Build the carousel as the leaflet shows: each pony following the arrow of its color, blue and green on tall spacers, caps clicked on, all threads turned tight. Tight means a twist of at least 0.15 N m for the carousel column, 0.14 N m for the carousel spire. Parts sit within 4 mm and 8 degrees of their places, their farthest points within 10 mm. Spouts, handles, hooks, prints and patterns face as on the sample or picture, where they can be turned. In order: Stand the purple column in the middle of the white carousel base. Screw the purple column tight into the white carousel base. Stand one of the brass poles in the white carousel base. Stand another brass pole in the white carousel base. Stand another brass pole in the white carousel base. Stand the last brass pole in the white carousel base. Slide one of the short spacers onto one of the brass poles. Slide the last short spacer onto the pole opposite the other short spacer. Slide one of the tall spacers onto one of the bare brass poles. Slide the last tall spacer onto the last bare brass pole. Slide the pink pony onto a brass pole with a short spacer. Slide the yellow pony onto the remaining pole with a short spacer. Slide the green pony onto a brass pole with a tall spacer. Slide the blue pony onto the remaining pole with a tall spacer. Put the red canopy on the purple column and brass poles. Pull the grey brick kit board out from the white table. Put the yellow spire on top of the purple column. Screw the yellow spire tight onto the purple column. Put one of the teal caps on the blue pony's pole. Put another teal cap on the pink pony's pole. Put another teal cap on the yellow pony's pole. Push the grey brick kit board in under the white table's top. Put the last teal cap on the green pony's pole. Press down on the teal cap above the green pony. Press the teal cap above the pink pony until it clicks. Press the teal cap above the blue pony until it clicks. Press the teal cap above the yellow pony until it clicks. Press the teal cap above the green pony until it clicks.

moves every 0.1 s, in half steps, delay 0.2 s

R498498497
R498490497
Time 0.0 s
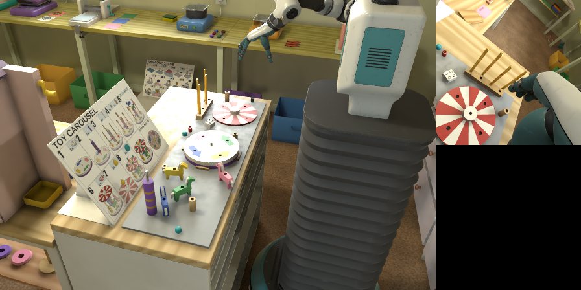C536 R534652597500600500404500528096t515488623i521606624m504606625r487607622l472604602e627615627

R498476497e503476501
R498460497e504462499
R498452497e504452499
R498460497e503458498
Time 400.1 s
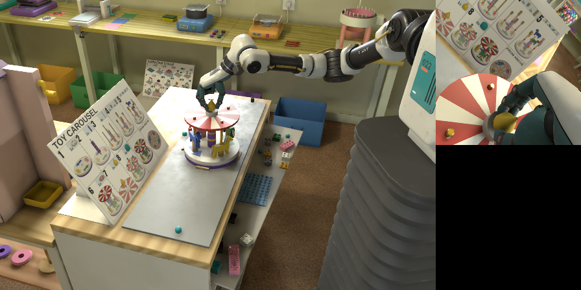C536 R492667534500600499402500522020t515527624i524561626m507564626r490540561l480539555e593641532

R506496501502610499500m499494498r500501497l500501498
R506496501502610499500
R504496499503608498500
R506496498503596498500r499501499l500501499
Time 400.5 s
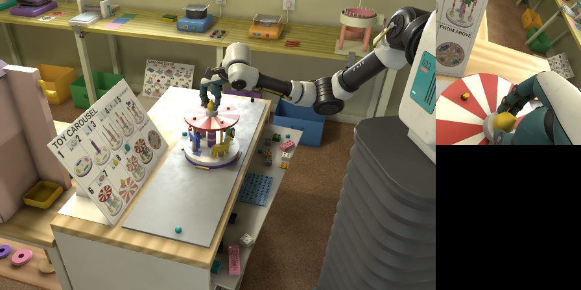C536 R492667534500600499447501585020t515527624i524561626m506564625r491541558l479540552e578651507

R506496498502576499500
R506496498502548499500
R506496498501522497500t500510498r500501499l500501499
hold
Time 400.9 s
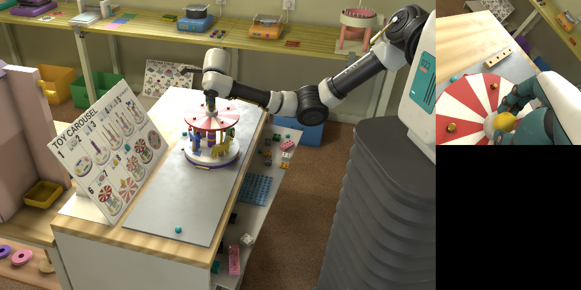C536 R492667534500600500507500600020t515528624i524561626m506564626r490542557l478541551e565646496

hold
R506496498500498500500t500507498i499493498m500495498
Rt500502499i500498499m500498499
Rt500499500i500501500m500501500
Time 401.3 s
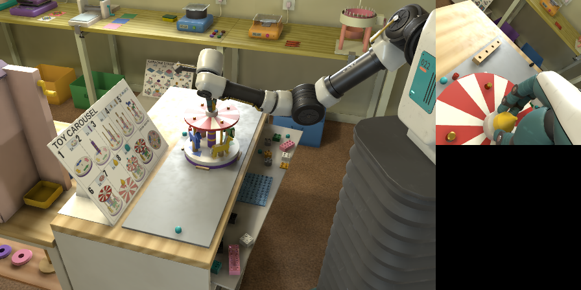C536 R492667534500600500513500599020t516528624i524562626m506564626r490542556l478542550e565646496

Rt500497500i499503500m500503500
Rt499495500i499504500m500505500
Rt499492500i500510499m500507499r500499504l500499501
Rt499497500i499509498m500505499l501498505
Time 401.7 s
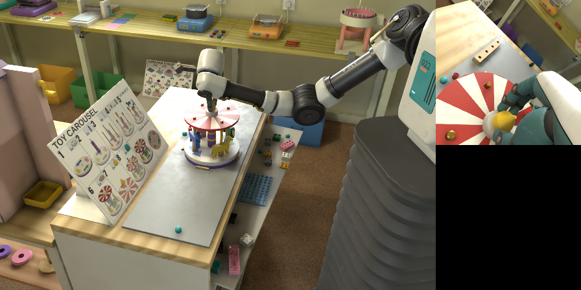C536 R493667534500600500513500599025t516526624i525565626m506567626r490542556l478542550e565646496

Ri499506499m500502500r500498507l500498504
R503496501500496500500i499500500r500500504l501498506
R502496499500478500500r500500504
R502496499500454500500i500498500r500500502l501500504
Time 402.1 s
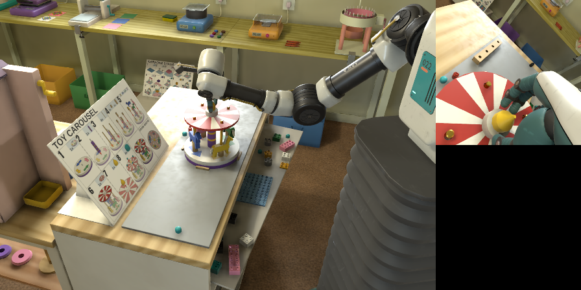C536 R493667534501600500512500599037t515521624i524574625m506572625r490541562l478540555e565646496

R502496499498426501500r500500502l500500502
R502496499498404501500r500500502
R502496499501394502500l500500501
R502496499501392502500r500499501
